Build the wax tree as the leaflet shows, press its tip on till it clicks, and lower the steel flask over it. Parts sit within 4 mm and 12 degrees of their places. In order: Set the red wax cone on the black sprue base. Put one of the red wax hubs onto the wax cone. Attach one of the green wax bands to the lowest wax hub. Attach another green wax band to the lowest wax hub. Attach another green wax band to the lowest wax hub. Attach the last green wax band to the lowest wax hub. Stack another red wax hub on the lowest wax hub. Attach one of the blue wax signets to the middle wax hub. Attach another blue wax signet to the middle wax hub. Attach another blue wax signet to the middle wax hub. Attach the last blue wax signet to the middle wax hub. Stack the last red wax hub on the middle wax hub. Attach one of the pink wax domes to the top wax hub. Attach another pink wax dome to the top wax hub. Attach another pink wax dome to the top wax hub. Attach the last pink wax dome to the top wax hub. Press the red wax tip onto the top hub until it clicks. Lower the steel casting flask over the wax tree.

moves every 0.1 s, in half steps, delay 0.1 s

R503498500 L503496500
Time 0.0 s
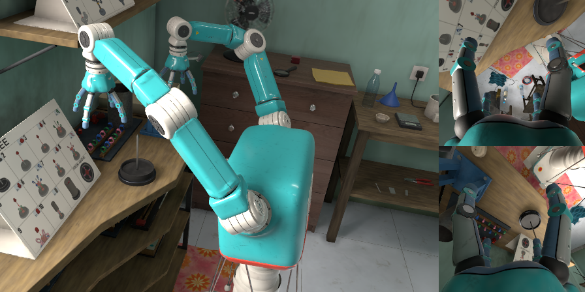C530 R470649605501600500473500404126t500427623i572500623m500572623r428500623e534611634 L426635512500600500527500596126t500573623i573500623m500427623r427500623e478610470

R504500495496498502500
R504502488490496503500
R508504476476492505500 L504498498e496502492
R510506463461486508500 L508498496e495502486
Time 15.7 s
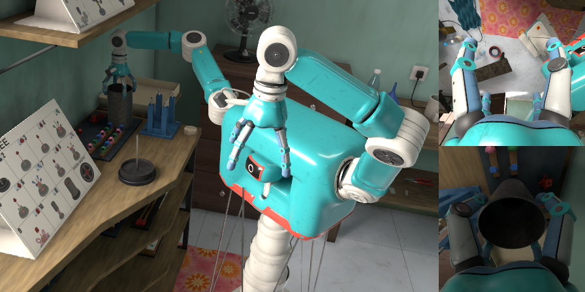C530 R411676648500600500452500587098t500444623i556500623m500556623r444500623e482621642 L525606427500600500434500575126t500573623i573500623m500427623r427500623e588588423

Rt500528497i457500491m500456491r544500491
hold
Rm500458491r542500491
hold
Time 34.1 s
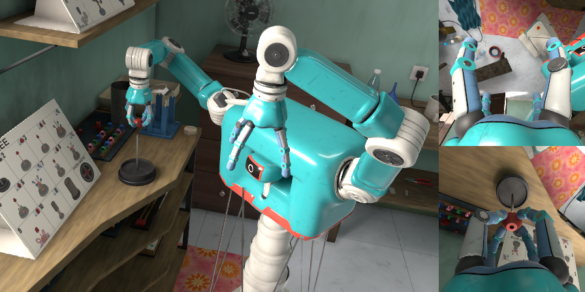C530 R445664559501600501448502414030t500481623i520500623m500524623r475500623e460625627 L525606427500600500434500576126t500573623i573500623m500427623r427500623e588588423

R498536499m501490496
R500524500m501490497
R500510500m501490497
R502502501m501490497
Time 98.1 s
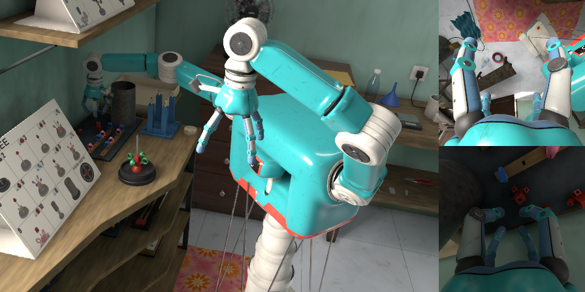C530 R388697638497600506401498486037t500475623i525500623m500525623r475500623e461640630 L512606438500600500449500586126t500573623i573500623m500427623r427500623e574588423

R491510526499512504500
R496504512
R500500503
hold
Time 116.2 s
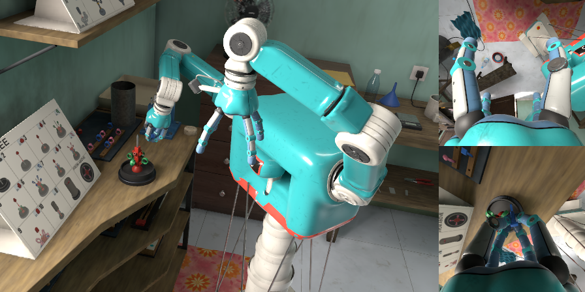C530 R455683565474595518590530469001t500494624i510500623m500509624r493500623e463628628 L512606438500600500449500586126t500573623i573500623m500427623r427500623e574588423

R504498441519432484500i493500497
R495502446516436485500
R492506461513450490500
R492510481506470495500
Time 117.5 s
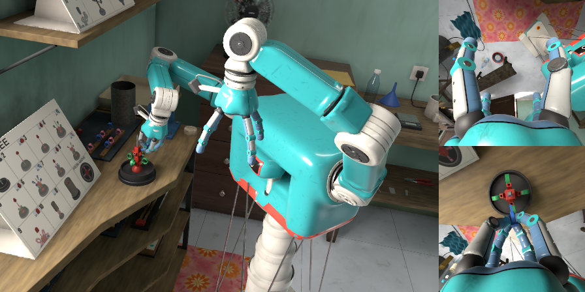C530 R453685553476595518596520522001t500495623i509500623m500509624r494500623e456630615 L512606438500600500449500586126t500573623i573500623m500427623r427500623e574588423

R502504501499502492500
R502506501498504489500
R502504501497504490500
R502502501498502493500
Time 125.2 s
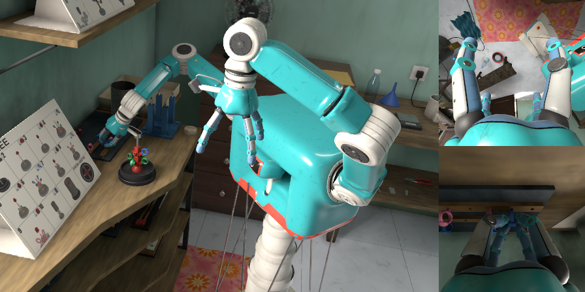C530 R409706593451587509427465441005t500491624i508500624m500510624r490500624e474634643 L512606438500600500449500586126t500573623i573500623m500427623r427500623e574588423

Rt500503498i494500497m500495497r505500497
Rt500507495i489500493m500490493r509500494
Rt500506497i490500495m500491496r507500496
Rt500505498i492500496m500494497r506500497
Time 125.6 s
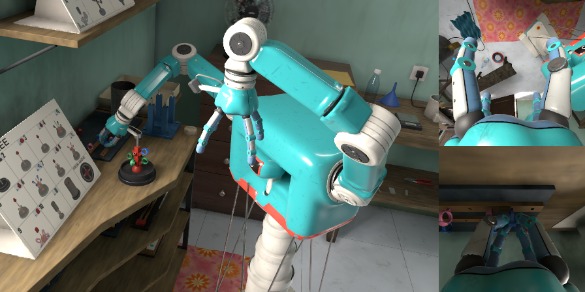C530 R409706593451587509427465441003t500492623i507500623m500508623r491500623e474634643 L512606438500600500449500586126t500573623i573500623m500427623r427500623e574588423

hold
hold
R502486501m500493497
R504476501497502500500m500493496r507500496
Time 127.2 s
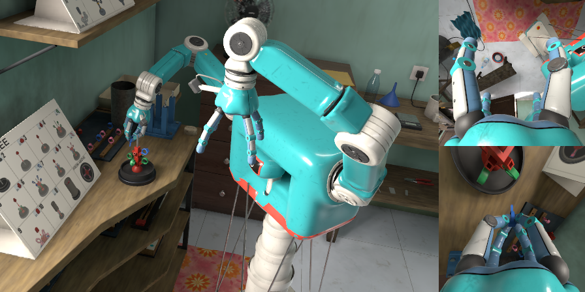C530 R437689578476596488421488561003t500492623i507500624m500508623r491500623e483626648 L512606438500600500449500586126t500573623i573500623m500427623r427500623e574588423

R547474470476560475500
R540480473481552478500
R527492480486534485500
R514502488493518492500
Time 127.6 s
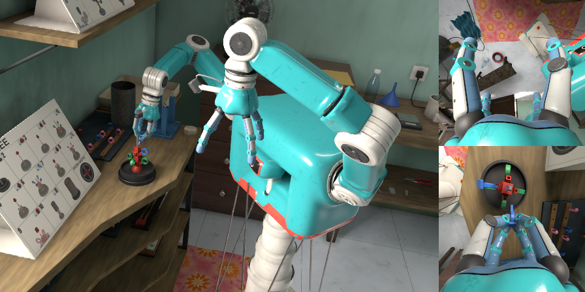C530 R447685571485597480453511588003t500492623i507500624m500508623r491500623e483626647 L512606438500600500449500586126t500573623i573500623m500427623r427500623e574588423

R505502494498508496500i491500496m501493497
Rm501493497
R500498500i491500495m501493496
hold
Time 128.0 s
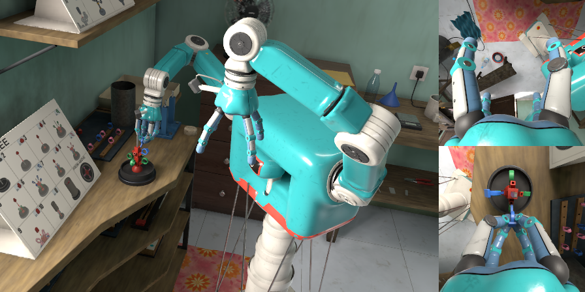C530 R448686569487597479458514590003t500492623i507500624m500508623r491500623e483626647 L512606438500600500449500586126t500573623i573500623m500427623r427500623e574588423

R502498501
hold
hold
R502500501
R502504501m501493497
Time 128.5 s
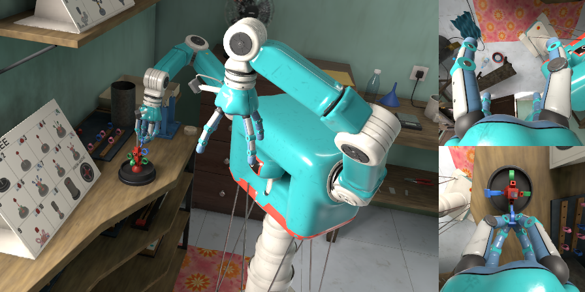C530 R448686570487597479458514590003t500492623i506500623m500508623r491500623e483626647 L512606438500600500449500586126t500573623i573500623m500427623r427500623e574588423

R502506501m501493497
R501502498m501493497
R500500497m501493496
R500500497i493500496m502494497r506500497
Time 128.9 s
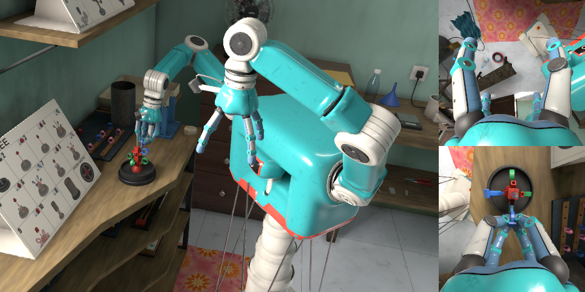C530 R448687569487597479458514590003t500492623i507500623m500508623r491500623e482626647 L512606438500600500449500586126t500573623i573500623m500427623r427500623e574588423

R500504497m502494497
R499506494m502494497
R498504493m502494497
R498504493m502494497
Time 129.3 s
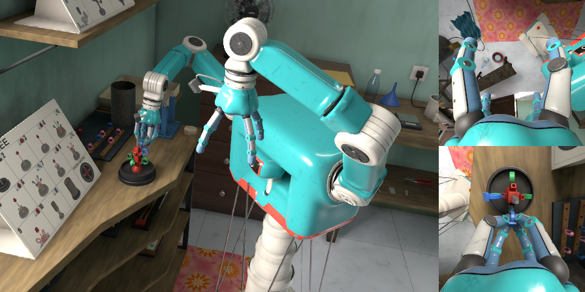C530 R447689568487597479458514590003t500492623i507500623m500508623r491500623e480627646 L512606438500600500449500586126t500573623i573500623m500427623r427500623e574588423

R498504496m502494497
Rm502494497
R502498501m502493496
Ri492500496m502493496
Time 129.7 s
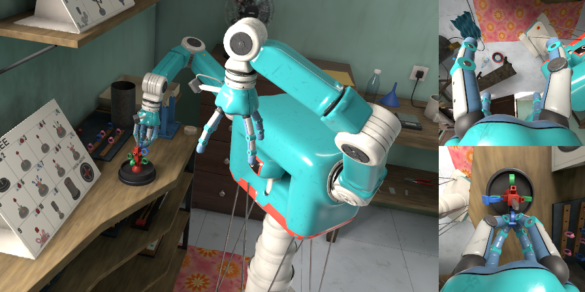C530 R447689567487597479458514590003t500492623i507500623m500508623r491500623e480627645 L512606438500600500449500586126t500573623i573500623m500427623r427500623e574588423

Rm502493496
Rm502493497
Rm502493497
Rm502493497
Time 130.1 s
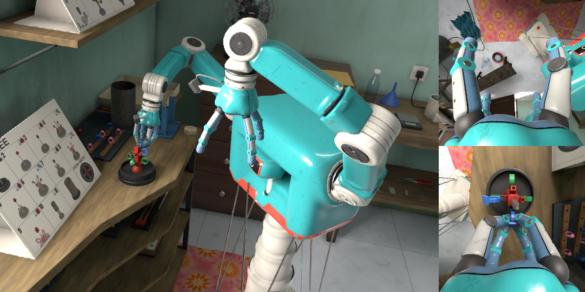C530 R447689568487597479458514590003t500492623i507500623m500508623r491500623e480627646 L512606438500600500449500586126t500573623i573500623m500427623r427500623e574588423

Rm502493496
Rm502493496
Rm502493496
Rt500504498i494500497m502495497r504500498
Rt500501499i498500499m501498499r502500499
Rt500499500i501500500m500501500r499500500
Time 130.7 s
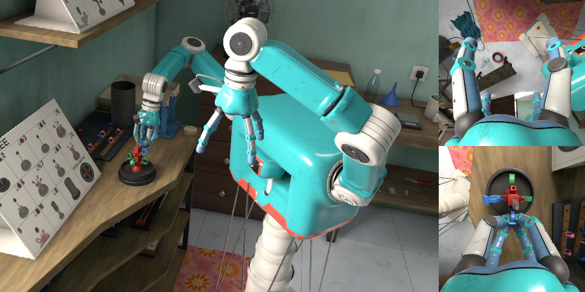C530 R447689568487597479458514590004t500492623i507500623m500509623r491500623e480627646 L512606438500600500449500586126t500573623i573500623m500427623r427500623e574588423

Rt500498500i502500500m500502500r498500500
Rt500497500i504500500m500503500r497500500
Rt500496500i505500500m500504500r496500500
Rt500490500i514500500m500510500r490500500
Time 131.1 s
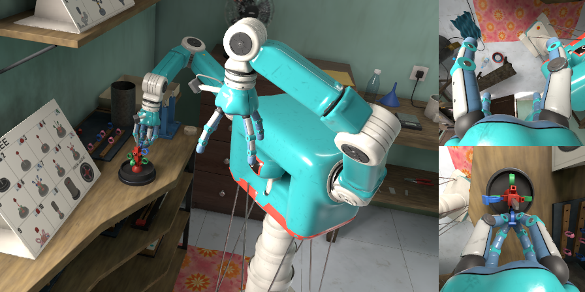C530 R447689568487597479458514590008t500489623i509500623m500511623r488500623e480627646 L512606438500600500449500586126t500573623i573500623m500427623r427500623e574588423

Ri512500500
Ri508500500m500507500
Rr497500500
hold
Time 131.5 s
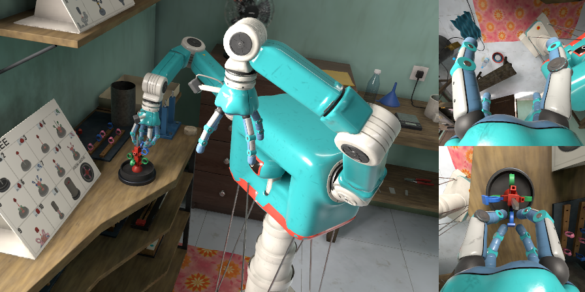C530 R447689567487597479458514590027t500480623i520500623m500520623r479500623e480627645 L512606438500600500449500586126t500573623i573500623m500427623r427500623e574588423

hold
R503484502t500497500i503500500m500503500r497500500
R504472505502498501500t500493500i507500500m500507500r493500500
R498462509504486505500t500493500
R490458510507470508500m500505500
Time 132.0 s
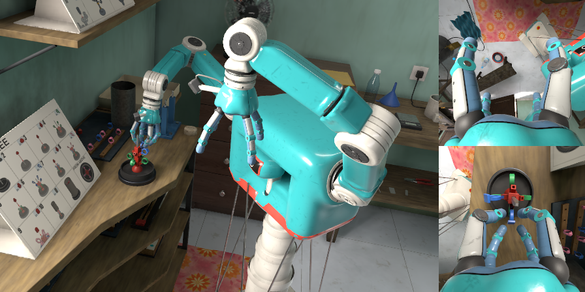C530 R447687568487597480457513590032t500477623i523500623m500523623r477500623e481627646 L512606438500600500449500586126t500573623i573500623m500427623r427500623e574588423

R475464516513452512500
R460476523517438518500
R445498536522432521500
R436518549524432521500
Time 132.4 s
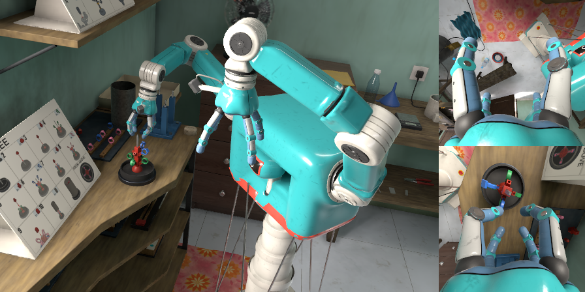C530 R440680572483597484425498566042t500472623i527500623m500527623r473500623e481626646 L512606438500600500449500586126t500573623i573500623m500427623r427500623e574588423

R431528556527434518500
R430532557527434518500
R428534556530432517500
R427534558531432516500
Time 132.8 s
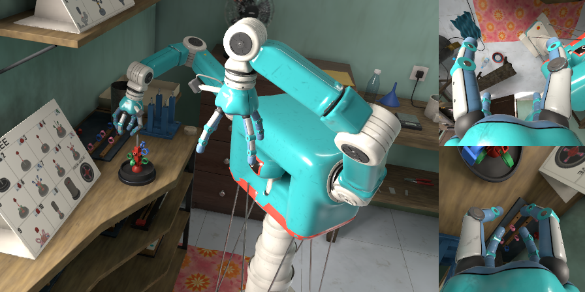C530 R427685583477597492405480525042t500472623i527500623m500528623r472500623e481627646 L512606438500600500449500586126t500573623i573500623m500427623r427500623e574588423

R427534558532434514500
R428534556533436512500
R434532551531438508500
R442530544528448506500
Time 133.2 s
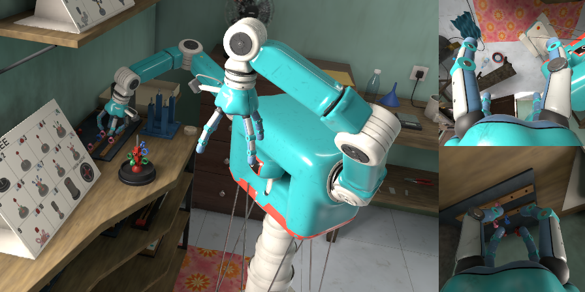C530 R410694596469595501409471471042t500472623i527500623m500528623r472500623e478630645 L512606438500600500449500586126t500573623i573500623m500427623r427500623e574588423

R460526530519466504500
R478518516510482503500
R492508507
R499500502502498501500
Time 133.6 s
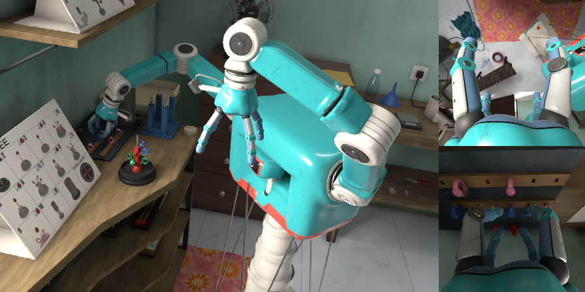C530 R400700603465594506422475442042t500472623i527500623m500528623r472500623e475634643 L512606438500600500449500586126t500573623i573500623m500427623r427500623e574588423

R502498501
hold
hold
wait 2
R497504500t500505500i495500500m500495500r505500500
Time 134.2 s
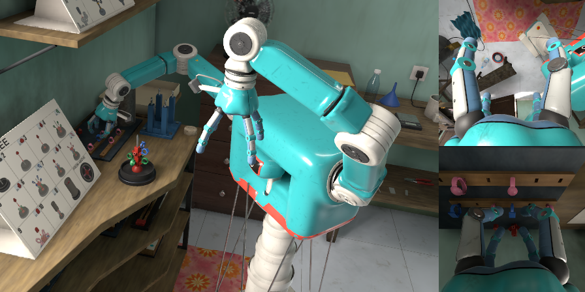C530 R400700604465593507423475442042t500472623i527500623m500528623r472500623e475634643 L512606438500600500449500586126t500573623i573500623m500427623r427500623e574588423

R493514502
R492522501t500505500i495500500m500495500r505500500
R492522501t500505500i495500500m500494500r505500500
R494516501t500505500i495500500m500495500r505500500
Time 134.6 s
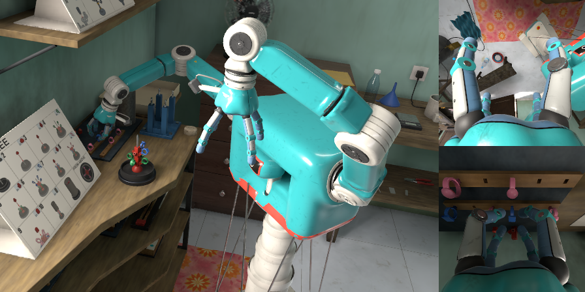C530 R398705604465593507422475442030t500478623i522500623m500522623r478500623e473636642 L512606438500600500449500586126t500573623i573500623m500427623r427500623e574588423

R499508502t500505500i495500500m500494500r505500500
R499502502t500505500i495500500m500494500r505500500
Rt500505500i495500500m500494500r506500500
Rt500505500i495500500m500494500r506500500
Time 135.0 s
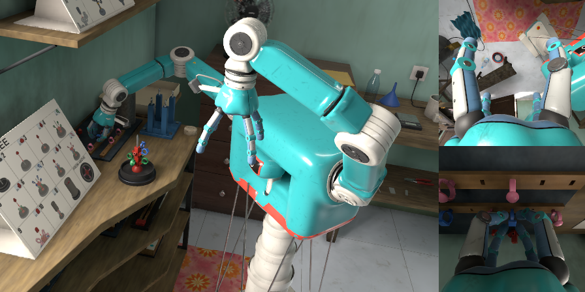C530 R398706604465593507423475442019t500484623i517500623m500516624r483500623e472637642 L512606438500600500449500586126t500573623i573500623m500427623r427500623e574588423

Rt500505500i494500500m500494500r506500500
Rt500505500i494500500m500494500r506500500
Rt500505500i494500500m500494500r506500500
Rt500505500i494500499m500493499r506500499
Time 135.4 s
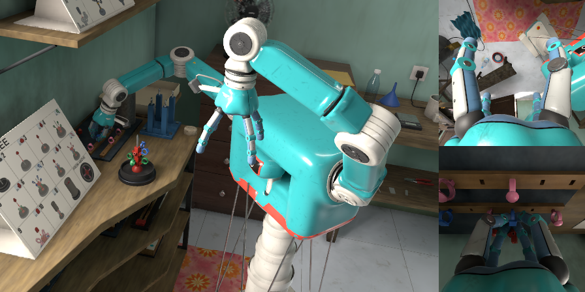C530 R398706604465593507423475442006t500490623i511500624m500510624r490500624e472637642 L512606438500600500449500586126t500573623i573500623m500427623r427500623e574588423

Rt500501500i494500499m500498499r507500499
Rt500503499i495500498m500494497r505500498
Rt500506496i491500495m500489494r509500495
Rt500507496i491500494r509500494
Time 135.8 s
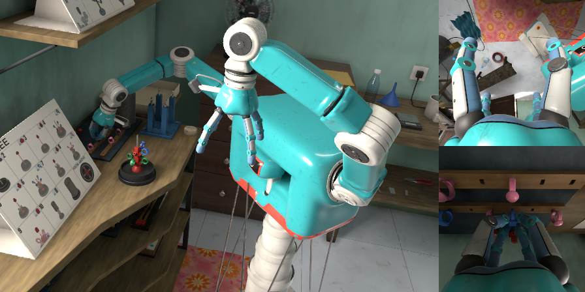C530 R398706604465593507423475442003t500491624i509500624m500508624r492500624e472637642 L512606438500600500449500586126t500573623i573500623m500427623r427500623e574588423

hold
hold
Ri492500496
hold
R503492500
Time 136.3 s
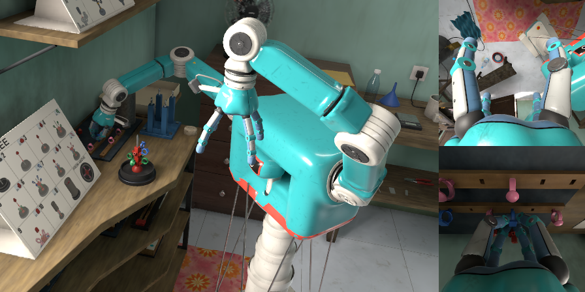C530 R398706604465593507423475442002t500492623i508500623m500508624r493500623e472637642 L512606438500600500449500586126t500573623i573500623m500427623r427500623e574588423

R503482500
R509472494497502498500
R516470485494502491500
R526468469490504483500e493488490
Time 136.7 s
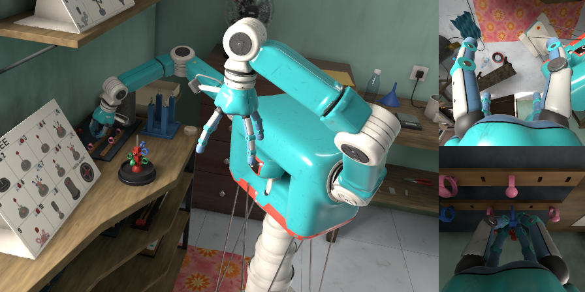C530 R399703603467594506422476443002t500492623i508500623m500508624r493500623e473635642 L512606438500600500449500586126t500573623i573500623m500427623r427500623e574588423

R536466452488506473500
R548460439485508466500
R558458429483510460500
R565458424482512457500
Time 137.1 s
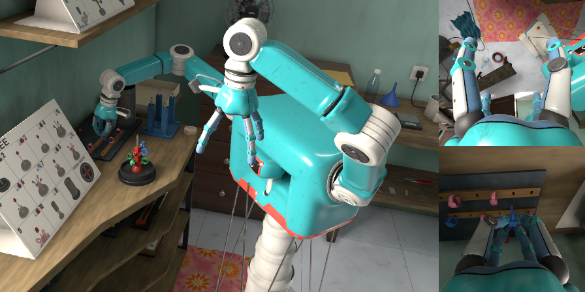C530 R408695591488599497415488449002t500492623i508500623m500508624r493500623e469634638 L512606438500600500449500586126t500573623i573500623m500427623r427500623e574588423

R567460420484510458500
R565466426484510461500
R562472434486510465500
R554476445490506470500
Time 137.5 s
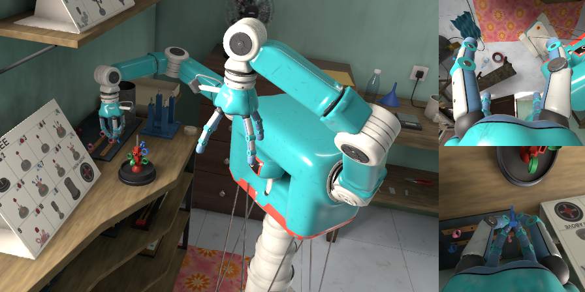C530 R423688574517597485410509457002t500492623i508500623m500508624r493500623e465636633 L512606438500600500449500586126t500573623i573500623m500427623r427500623e574588423

R544482455492504474500
R532492467494504481500
R523502480496504489500
R513504490
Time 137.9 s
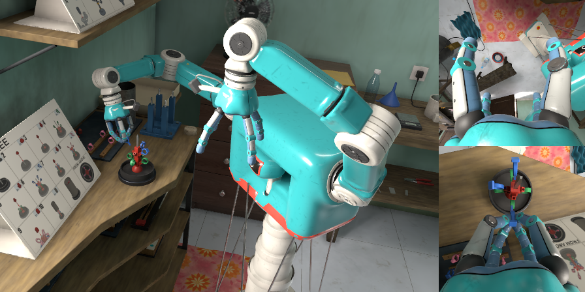C530 R432685565533592479411522459002t500492623i508500623m500508624r493500623e462637630 L512606438500600500449500586126t500573623i573500623m500427623r427500623e574588423

R504500498498500499500
R502498501
R502498501
hold
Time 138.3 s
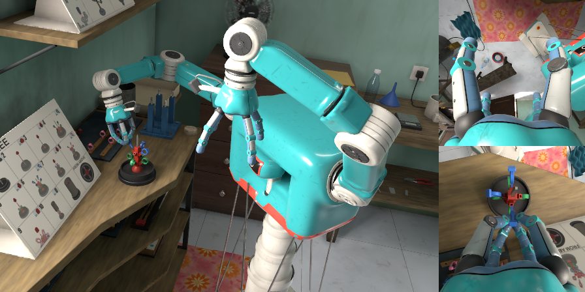C530 R433686564534591478412523459002t500492623i508500623m500508624r493500623e462637630 L512606438500600500449500586126t500573623i573500623m500427623r427500623e574588423

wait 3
R500500500
R500504500
R499508502
R500506500
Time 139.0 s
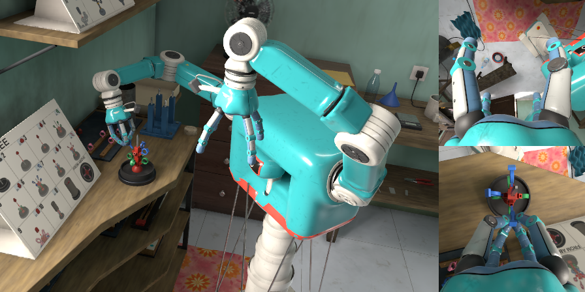C530 R432687564534591478412523459002t500492623i508500623m500508624r493500623e462638630 L512606438500600500449500586126t500573623i573500623m500427623r427500623e574588423

R503502500m500489494r507499496
R504502501
R504502501
R506502499
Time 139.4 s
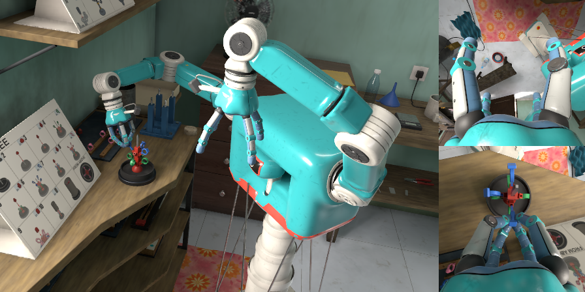C530 R433688564534591478412522459002t500492623i508500623m500508624r493500623e462638630 L512606438500600500449500586126t500573623i573500623m500427623r427500623e574588423

R510504497
R510506497t500504498i495499498m500492496r505499498
R507506498i495499498
R506502499i495499498r505499498
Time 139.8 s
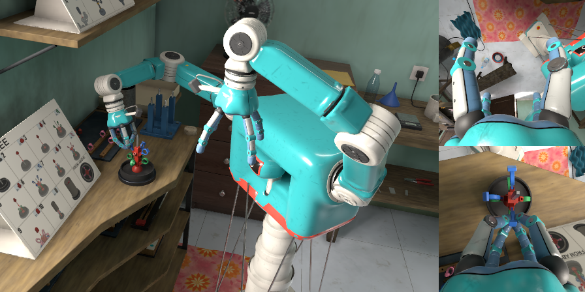C530 R434690563534591478412523459002t500492623i508500623m500508624r492500623e462638631 L512606438500600500449500586126t500573623i573500623m500427623r427500623e574588423

Rt500505497r505499497
R500498500
R500498500i495499498m500491495r506499497
Ri495499497r506499497
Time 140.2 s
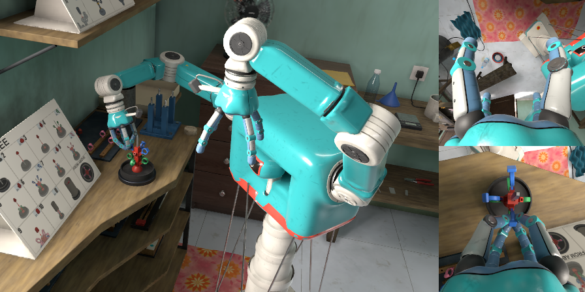C530 R434690563534591478412523459002t500492623i508500623m500508624r492500623e462639631 L512606438500600500449500586126t500573623i573500623m500427623r427500623e574588423

Ri495499497r506499497
Ri495499498r506499497
hold
Rt500504498i496499499m500494497r504499498
Rt500501499i499500499m500498499r501500499
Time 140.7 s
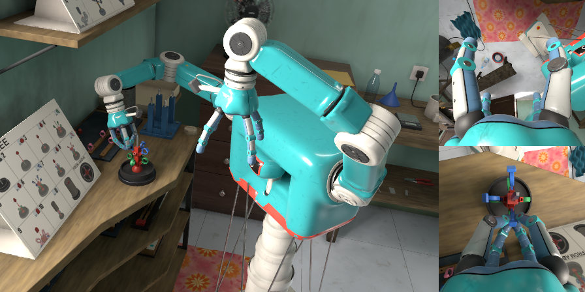C530 R434690563534591478412523459002t500492623i508500623m500508624r492500623e462639631 L512606438500600500449500586126t500573623i573500623m500427623r427500623e574588423

Rt500499500i501500500m500501500r499500500
Rt500498500i503500500m500502500r498500500
Rt500497500i504500500m500503500r497500500
Rt500495500i505500500m500505500r495500500
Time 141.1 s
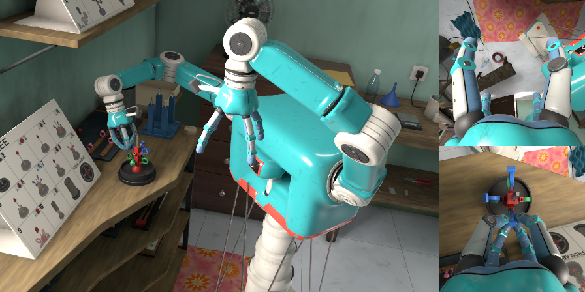C530 R434690563534591478412523459006t500490623i510500623m500510624r490500623e462639631 L512606438500600500449500586126t500573623i573500623m500427623r427500623e574588423

Rt500490500i510500500m500512499r489500500
Rm500510499
hold
hold
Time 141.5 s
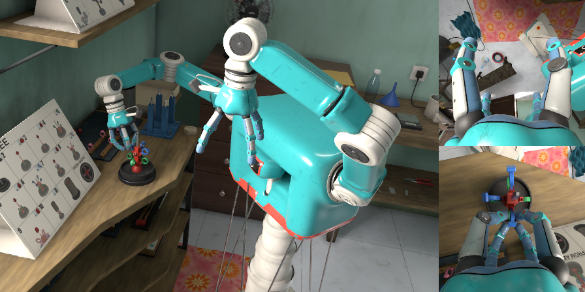C530 R434690563534591478412523459024t500481623i518500623m500519623r481500623e462639631 L512606438500600500449500586126t500573623i573500623m500427623r427500623e574588423

hold
Ri501500500
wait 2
R498486503t500495500i505500500m500505500r495500500
R494476508t500493500i507500500m500507500r493500500
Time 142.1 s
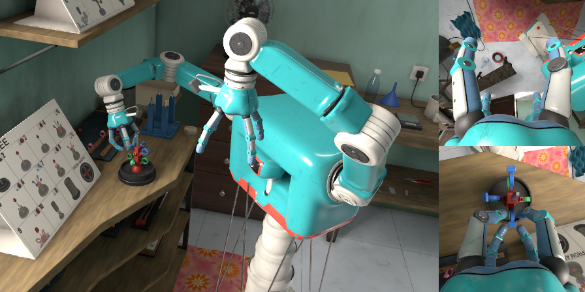C530 R434689563534591478412523459029t500479623i521500623m500522623r478500623e462638630 L512606438500600500449500586126t500573623i573500623m500427623r427500623e574588423

R486468519500500503500
R476464532503498510500
R465474556506496519500
R458488579508494526500
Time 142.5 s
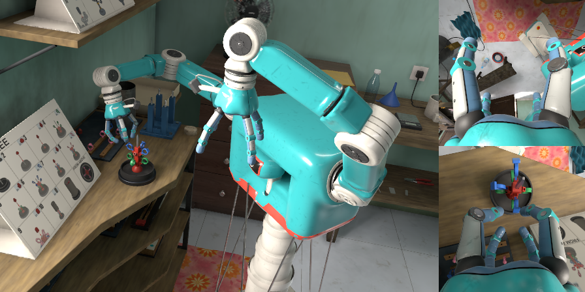C530 R428683570527594480411517458041t500473623i527500623m500528623r473500623e465636633 L512606438500600500449500586126t500573623i573500623m500427623r427500623e574588423

R456500592510494530500
R458510596512494534500
R461518598514492535500
R466524599514492535500
